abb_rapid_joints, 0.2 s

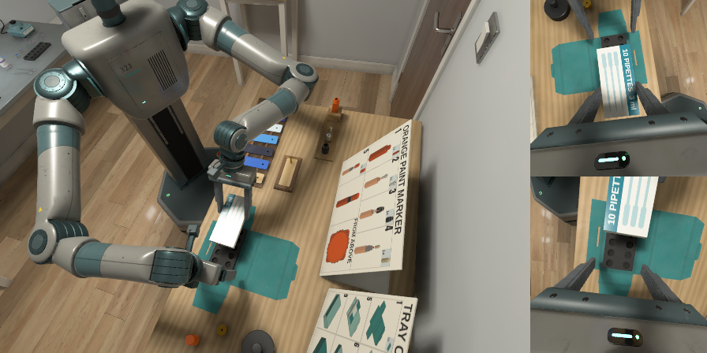R joints 69 37 -62 80 -97 98 -79, 671 -244 56, -11 20 -97, 88 48 0, 108. L joints 73 16 -75 105 -113 80 23, 590 -91 93, 19 -37 -91, -88 -47 1, 78. Torso joints 640. Base. Camera 975 -212 867, -44 30 -84, 69 72 -10
T_ROB_R: MoveAbsJ [68.6,36.8,-62.3,80.4,-96.6,98.3,-78.7], vmax, fine, tool0;
T_ROB_R: g_MoveTo 107.7;
T_ROB_L: MoveAbsJ [73.0,16.4,-75.3,104.8,-113.0,80.3,22.7], vmax, fine, tool0;
T_ROB_L: g_MoveTo 77.7;
Set_torso [640.5];
Set_base [0.0,0.0,0.0];

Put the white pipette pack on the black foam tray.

T_ROB_R: MoveAbsJ [70.3,38.0,-65.4,76.8,-103.6,97.1,-83.6], vmax, fine, tool0;
T_ROB_L: MoveAbsJ [73.4,8.8,-76.4,94.0,-114.7,78.1,20.2], vmax, fine, tool0;
T_ROB_L: g_MoveTo 74.0;
Set_base [0.0,-0.1,0.0];
